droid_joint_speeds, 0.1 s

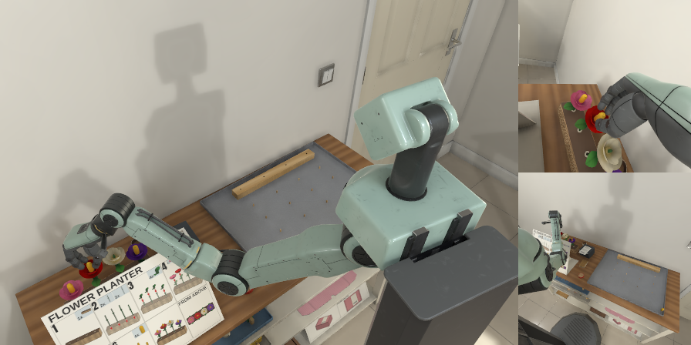R joints -51 45 80 5 -85 -6, 526 602 209, 3 5 -100, 53 84 6, 19, tips 20 37 148, 31 75 150, 8 75 150, -13 48 80. Torso joints 635. Base. Camera -337 438 1215, 68 -30 -67, -41 -91 -1

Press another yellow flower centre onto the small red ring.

[0.00, 0.00, 0.00, 0.00, 0.00, 0.00, 0.90, 0.001, 0.020, 0.000, 0.000, -0.015, 0.000, 0.000, -0.016, 0.000, 0.000, 0.000, 0.000, 0.000, 0.000, 0.000, 0.00]
